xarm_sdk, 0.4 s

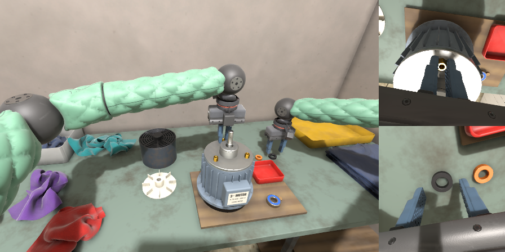R 640 -645 44, 0 0 -100, 22 98 0, 52. L 600 -339 205, 0 0 -100, -31 -95 0, 12. Camera 147 -41 567, 81 -31 -50, -36 -93 0
right.set_servo_cartesian([640.0, -644.9, 44.0, -180.0, 0.2, 167.4])
right.set_gripper_position(399)
left.set_servo_cartesian([600.5, -338.6, 205.2, -179.9, 0.2, -18.3])
left.set_gripper_position(92)

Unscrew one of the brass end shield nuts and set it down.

right.set_servo_cartesian([640.1, -644.6, 44.2, -180.0, 0.2, 167.4])
left.set_servo_cartesian([600.0, -338.6, 205.6, -179.8, 0.2, 33.4])
left.set_gripper_position(0)
